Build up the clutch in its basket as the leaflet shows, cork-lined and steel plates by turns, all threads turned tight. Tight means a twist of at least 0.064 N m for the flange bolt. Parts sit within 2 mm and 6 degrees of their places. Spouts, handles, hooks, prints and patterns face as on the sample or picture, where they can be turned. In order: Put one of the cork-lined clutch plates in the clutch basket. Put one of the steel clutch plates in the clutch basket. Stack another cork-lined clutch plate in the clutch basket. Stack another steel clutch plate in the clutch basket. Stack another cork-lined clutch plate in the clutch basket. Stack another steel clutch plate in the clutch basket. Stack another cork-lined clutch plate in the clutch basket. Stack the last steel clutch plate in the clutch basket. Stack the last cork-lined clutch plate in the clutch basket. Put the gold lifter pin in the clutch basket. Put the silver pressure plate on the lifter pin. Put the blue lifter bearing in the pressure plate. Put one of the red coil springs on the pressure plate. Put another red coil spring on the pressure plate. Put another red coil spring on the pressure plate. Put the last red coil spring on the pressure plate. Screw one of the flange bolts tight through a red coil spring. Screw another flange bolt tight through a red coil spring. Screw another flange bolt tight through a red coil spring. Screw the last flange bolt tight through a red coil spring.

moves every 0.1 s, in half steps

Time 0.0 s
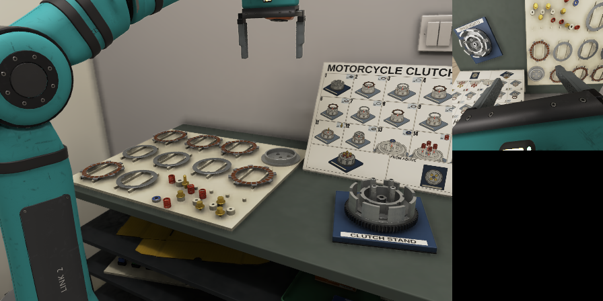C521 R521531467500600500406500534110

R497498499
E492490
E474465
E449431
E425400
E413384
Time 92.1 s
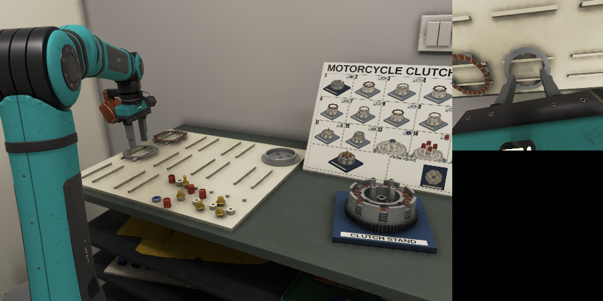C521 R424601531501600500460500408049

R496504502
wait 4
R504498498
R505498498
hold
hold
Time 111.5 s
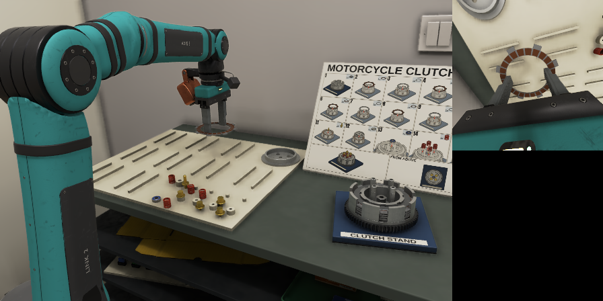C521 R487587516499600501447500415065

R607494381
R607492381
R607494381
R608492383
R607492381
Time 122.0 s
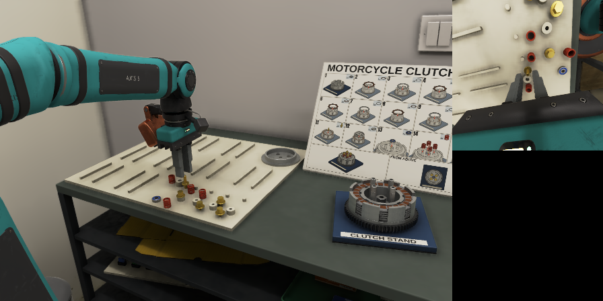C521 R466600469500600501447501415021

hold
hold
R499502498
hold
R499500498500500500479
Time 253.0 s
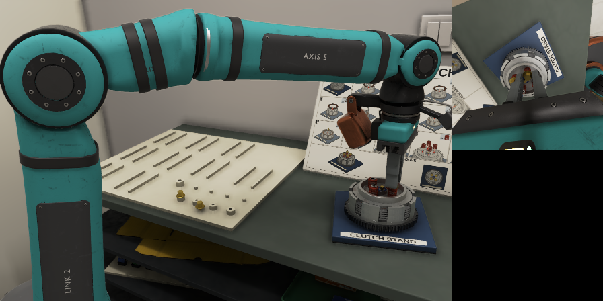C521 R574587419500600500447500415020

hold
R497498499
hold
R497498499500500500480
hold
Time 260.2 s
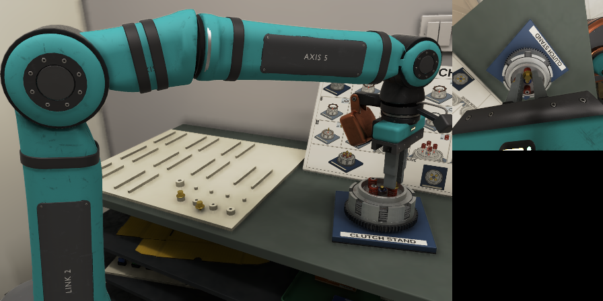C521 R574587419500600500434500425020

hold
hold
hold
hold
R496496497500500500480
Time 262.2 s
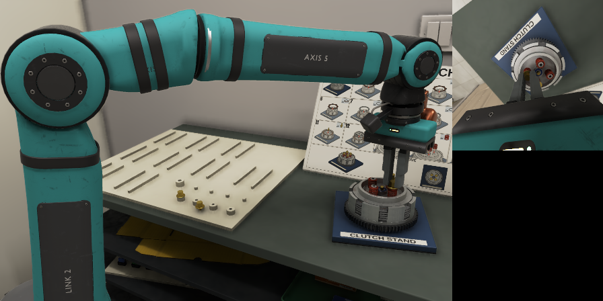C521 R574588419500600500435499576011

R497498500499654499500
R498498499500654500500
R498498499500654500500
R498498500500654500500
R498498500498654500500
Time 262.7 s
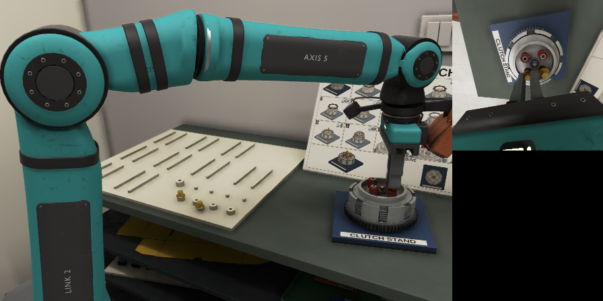C521 R574588419500600500529500596011

R498498498500654500500
R497498499500654500500
R497498499500654500500
R497498500500654500500
R497498501500654500500
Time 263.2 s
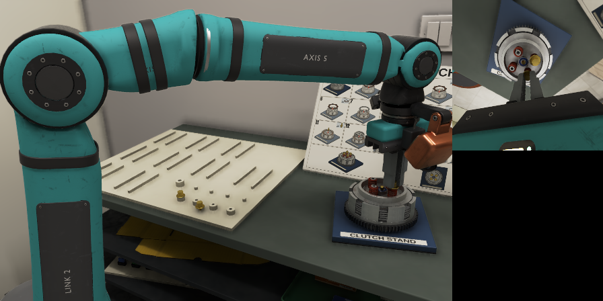C521 R574588419500600500596500527011

R498498499500654500500
R498498500500654500500
R498498500500654500500
R498498500500654500500
R497498499500634500500
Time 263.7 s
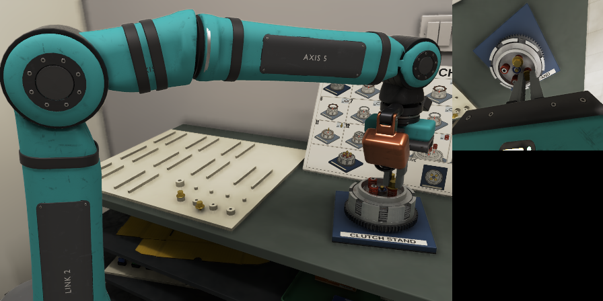C521 R574588419500600500574500433011

R497498500500592500500
hold
hold
hold
hold
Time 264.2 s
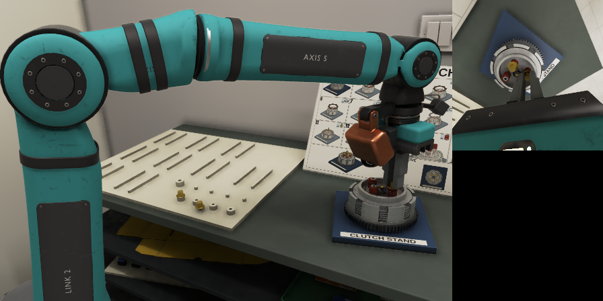C521 R574588419500600500551500414011

hold
R498498499500500500510
R498498499500500500509
hold
hold
R498496499500480500500
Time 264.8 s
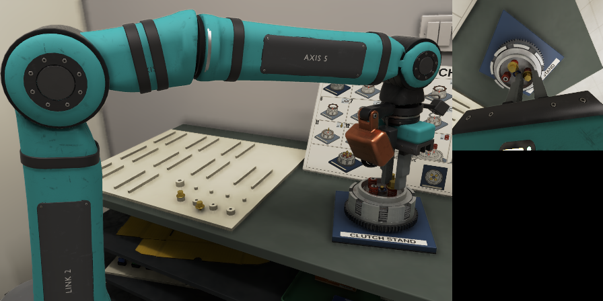C521 R574588419500600500551500414020

R498496499500438500500
R498496499502396501500
R498498499502366501500
R496498499500352500500
R497498500502348499500
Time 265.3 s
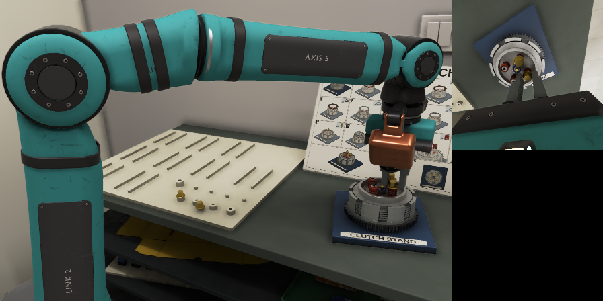C521 R574588419499600500591501458020

R496496500502346499500
R498496499500346500500
R498496498500346498500
R498498500500346498500
R498498499501346498500
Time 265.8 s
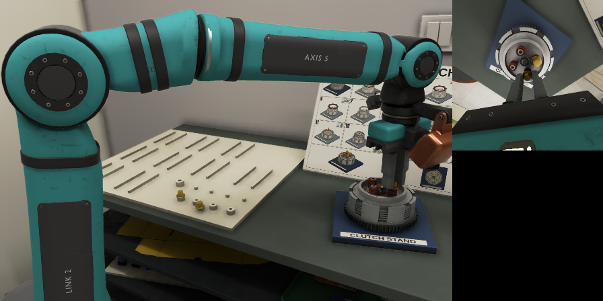C521 R574588419500600500584500554020

R497498498500346500500
R497498497500346500500
R497496499500346500500
R497496499502346499500
R498496500502346500500
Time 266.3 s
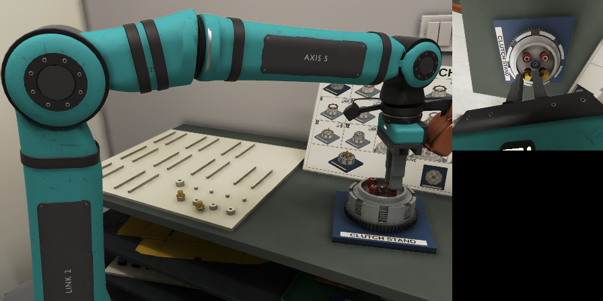C521 R574588419500600500499500600020

R498498498502346500500
R498498500500346500500
R498498499500346500500
R497496498500346500500
R497496497500346500500
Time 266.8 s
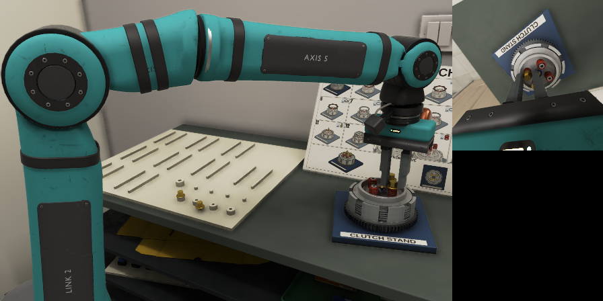C521 R574588420500600500415500553020

R496496498500346500500
R497498499500346500500
R498498500500346500500
R498498500500346500500
R498496500502346500500
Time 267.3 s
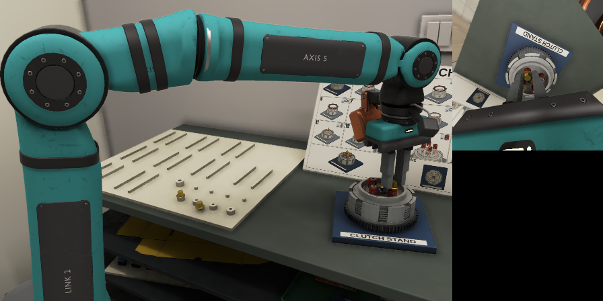C521 R574588419500600500410500456020

R498496499502366501500
R498496499500408500500
hold
R497498499
hold
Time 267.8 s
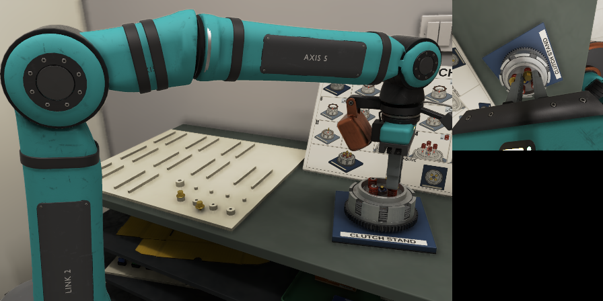C521 R574588420500600500450500413020

hold
R496498497500500500480
hold
hold
hold
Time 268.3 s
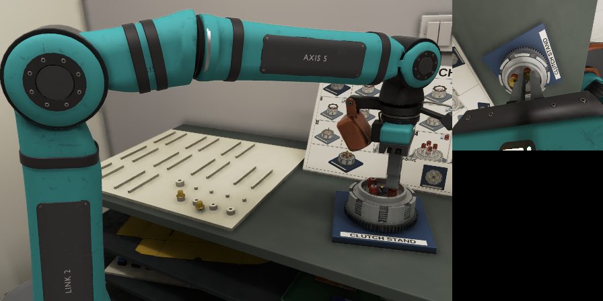C521 R574588419500600500451500413011

R497496499500520500500
R497498499500564500500
R497498499500608500500
R497498499500638500500
R499498499500650500500
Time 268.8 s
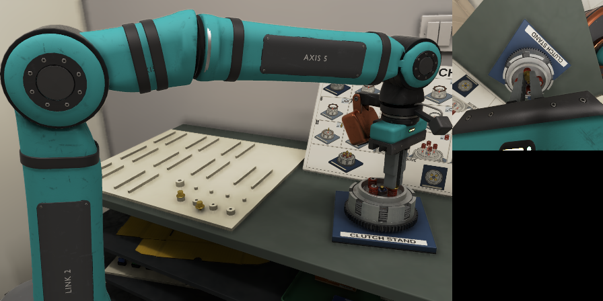C521 R574588419500600500414500449011

R498498499500656500500
R498498499500658500500
R498498500500658500500
R498498500500658500500
R498498498500658500500
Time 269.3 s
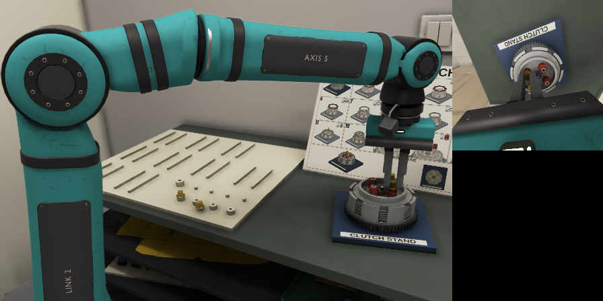C521 R574588419500600500412500547011

R497498499500658500500
R497498499500658500500
R497498500500658500500
R498498499500658500500
R498498499500658500500
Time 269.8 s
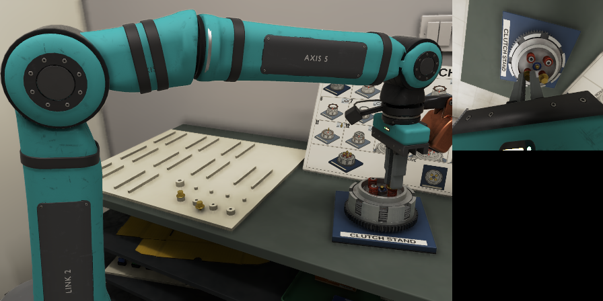C521 R574588419500600500495500600011

R498498500500658500500
R498498500498656500500
R498498499498656501500
R497498499500658500500
R497498500500658500500
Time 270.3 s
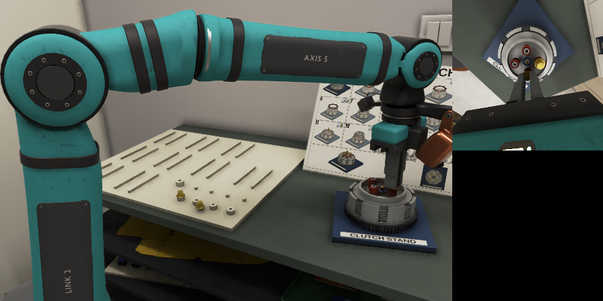C521 R574588419500600500583500556011

R497498500500650500500
R498498499500632500500
R498498499500604500500
R498498500500570500500
R498498500500542500500
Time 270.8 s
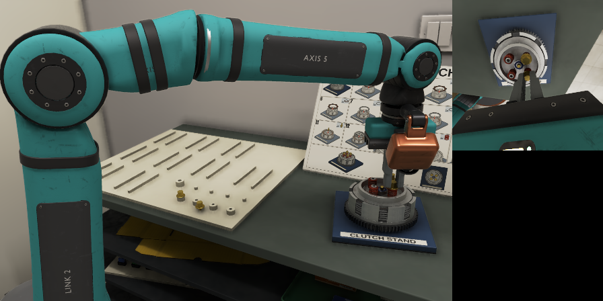C521 R574588419500600500599500485011

R498498500500524500500
R498498500500518500500
R498498500500514500500
R498498500500514500500
R498498499500514500500
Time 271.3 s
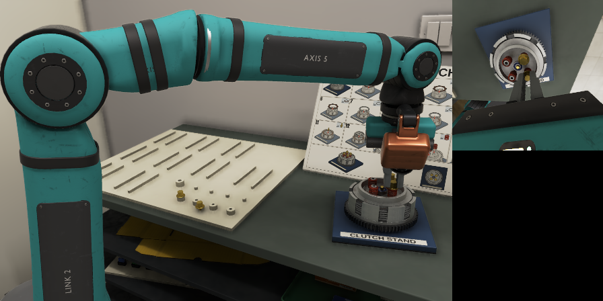C521 R574588419500600500596500473011

R498498499500514500500
R498498499500514500500
R497498499500514500500
R497498499500514500500
R498498501500514500500
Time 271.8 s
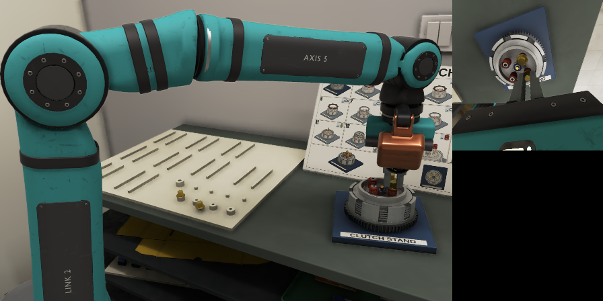C521 R574588419500600500593500464011

R497498499500514500500
R497498499500514500500
R497498499500516500500
R497498499500516500500
R497498499500498500500
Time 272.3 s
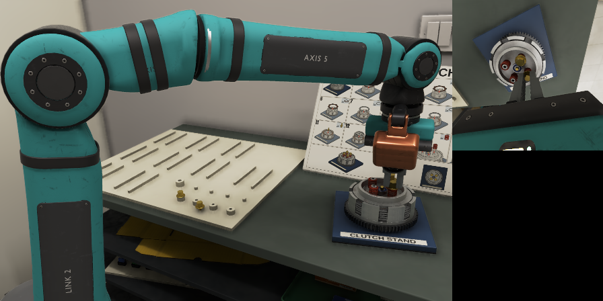C521 R574588419500600500590500456011

hold
hold
hold
hold
R497498499500498500510
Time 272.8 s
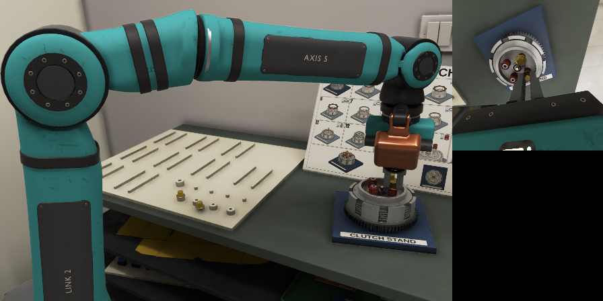C521 R574588419500600500591500459011

R497498499500498500509
hold
R497496499
R497490499
R497476499
R489462500500498500500
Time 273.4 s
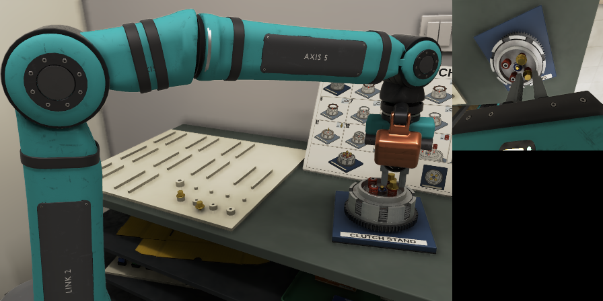C521 R574587419500600500592500460020

R471454504502490499500
R449458509502478499503
R429474512500466500500
R416490516500456500500
R409504518500450500500
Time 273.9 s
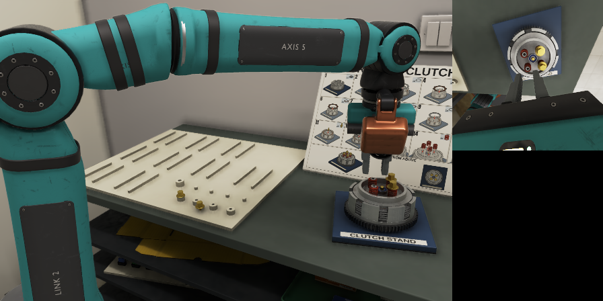C521 R563581422500600500597500477023

R406508520500448500500
R406510519500446500500
R406510519500446500500
R405510518500446500500
R406510519500448500500
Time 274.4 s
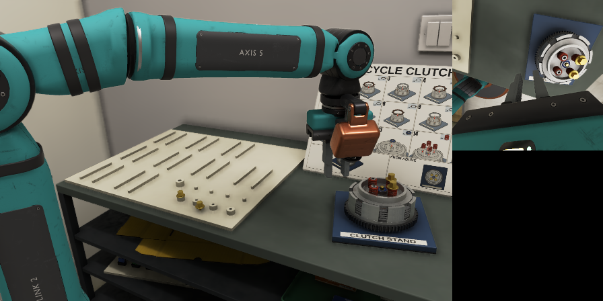C521 R546584425500600500599500512023

R404510518500448500500
R406512518502448500500
R406510518502448500500
R405510518502448501500
R406510518500448500500
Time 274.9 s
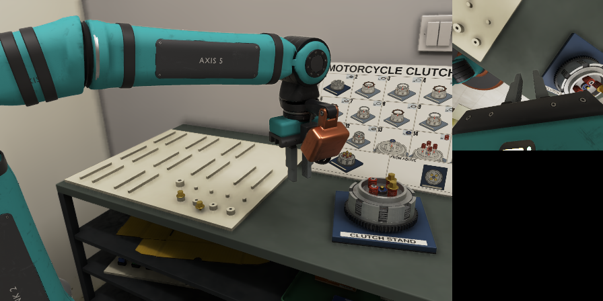C521 R529586429500600500590500544023

R406510519500446500500
R405512519500446500500
R406512518500446500500
R404512518502448501500
R405512519502448501500
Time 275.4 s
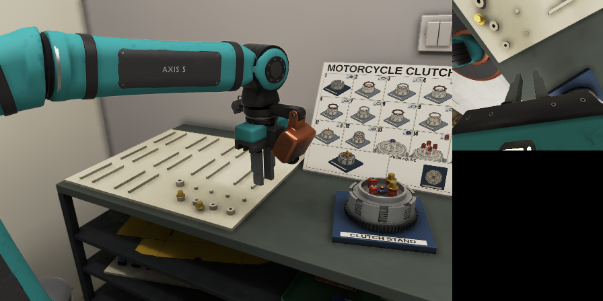C521 R511589433501600500569500573023

R405510519501448501500
R407510518500448500500
R408510518500448500500
R408512518500448500500
R409516517501446502500
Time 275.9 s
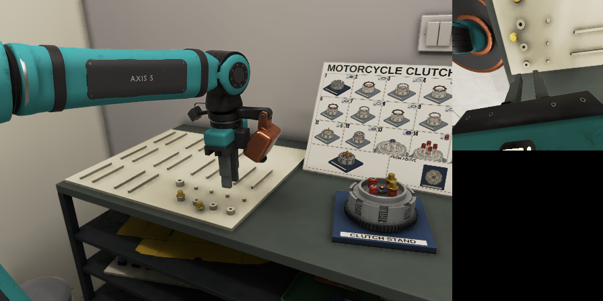C521 R493591437501600500540500592023

R408522517501446502500
R414530517501448502500
R423536514501452502500
R441534510500460502500
R456528506502472500500
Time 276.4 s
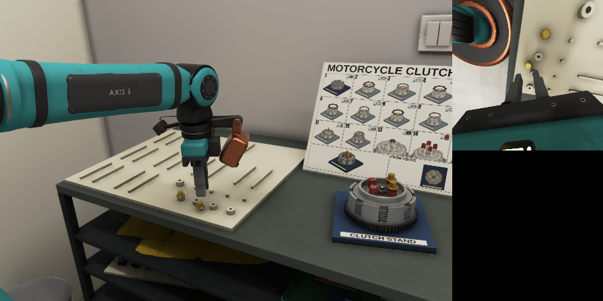C521 R479597440500600499509500600023

R476516503502484500500
R488508501
hold
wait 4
R502498498
hold
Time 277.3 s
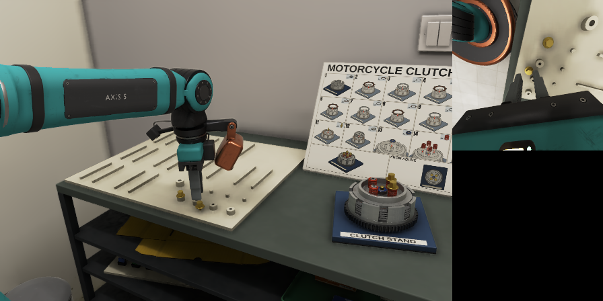C521 R477599440500600500505500600023

hold
hold
R500508500
R500516502500502500500
R500526504
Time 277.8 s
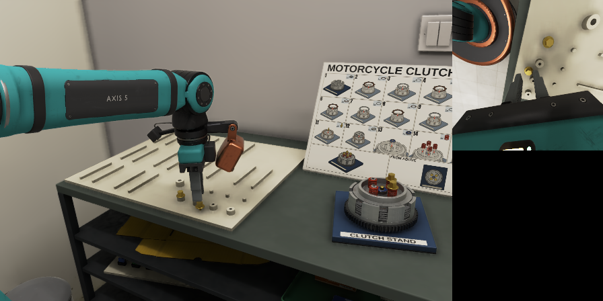C521 R477600440500600500505500600023

R500528504
R500528502500502500500
R500524500
hold
hold
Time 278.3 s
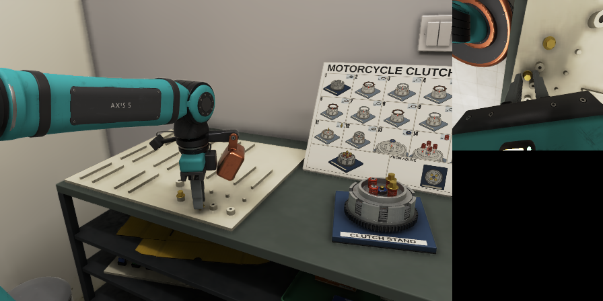C521 R477605441500600500506500600023

hold
hold
R500500498500500500477
hold
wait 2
R500494498
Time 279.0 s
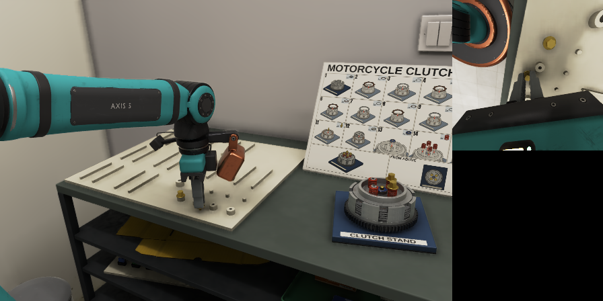C521 R477605441500600500506500600011

R500486498
R500476498
R500464498
R498460498
R498464498
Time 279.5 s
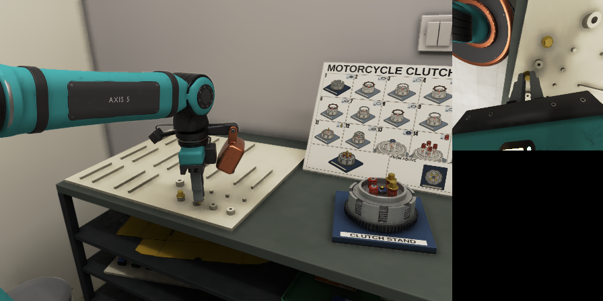C521 R477601441500600500506500600011

R498474500
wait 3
R500498498
hold
hold
R510486497500492500500
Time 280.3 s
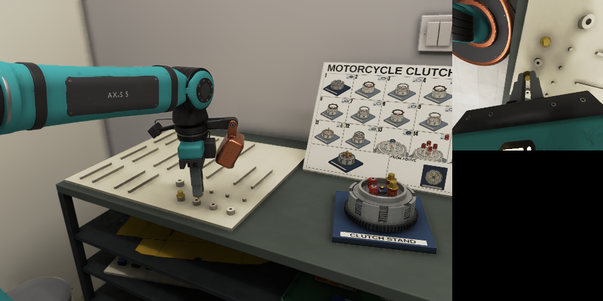C521 R477598441500600500506500600011

R522472495500484500500
R540450494500470500500
R556436490500460500500
R572430490500452500500
R583434489500448500500
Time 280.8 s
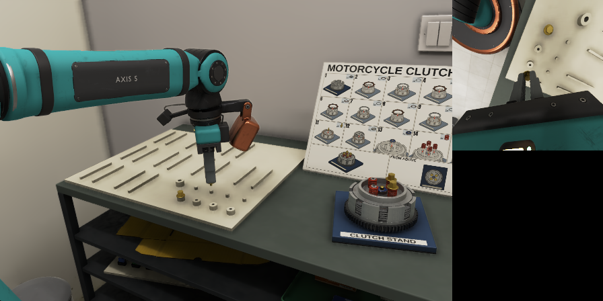C521 R486589440500600500484500599011

R590444487500446500500
R596456486500446500500
R600468484500446500500
R605478484499446497500
R605484484499446497500
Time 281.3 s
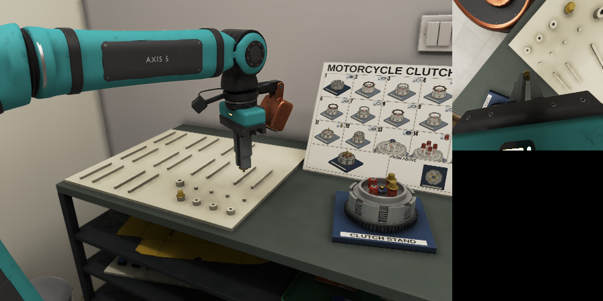C521 R505582438500600500451500587011

R607488485499446497500
R605490485500446500500
R608492484500446500500
R606492484500446500500
R607492483500446500500
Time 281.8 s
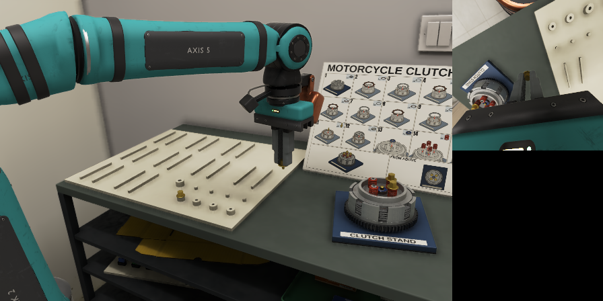C521 R525580435500600500424500564011

R605492485500446500500
R607492484500446500500
R606492486499446498500
R607490485499446498500
R607490486499448498500
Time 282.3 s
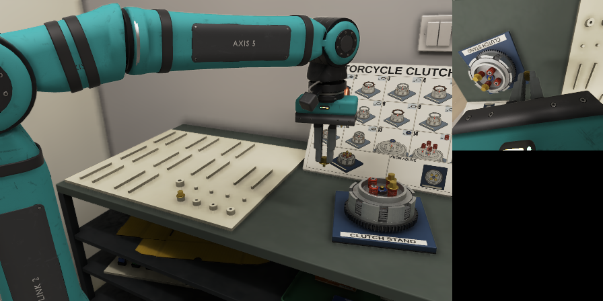C521 R546579433500600500406500534011

R605490484500448500500
R605492485502448499500
R601496485502448500500
R583510487500458498500
R561524490500470498500
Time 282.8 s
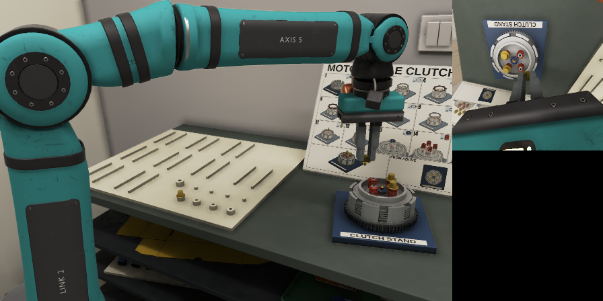C521 R565579430499600500400499502011

R536534494
R516534498
R506524498
hold
R498504498
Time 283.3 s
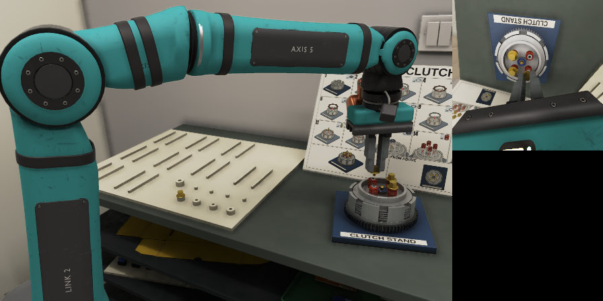C521 R568584430500600500400500497011

hold
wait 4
R496496500
R494496500
hold
hold
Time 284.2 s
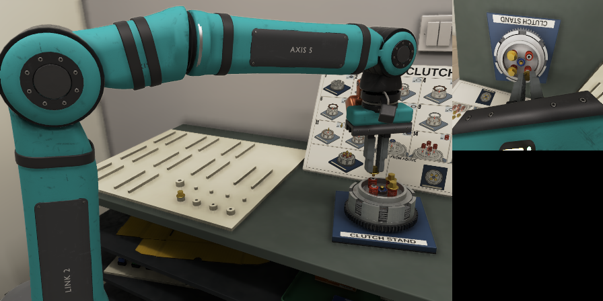C521 R568584430500600500400500497011

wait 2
R498498498
R498502498
R498506498
R498508498
R498510498
R498510498
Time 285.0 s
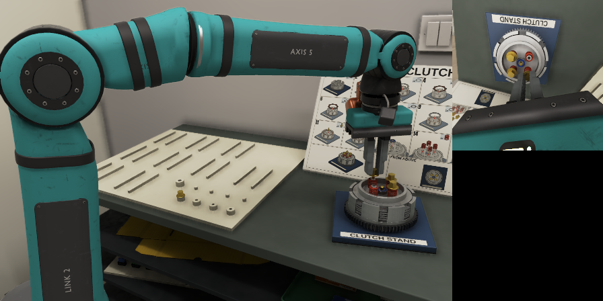C521 R568586430500600500400500497011

R498508500
hold
hold
hold
R498498498500546500500
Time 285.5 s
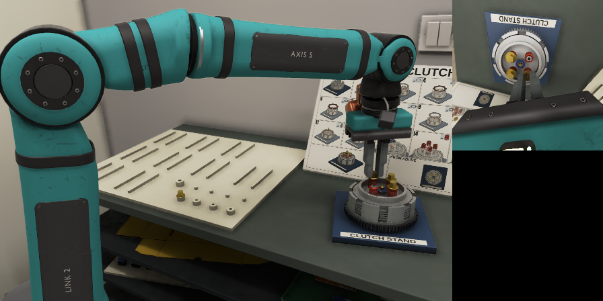C521 R568587430500600500400500498011

R498498498500592500500
R498498498500632500500
R498498498500648500500
R497498499500654500500
R497498499499656498500
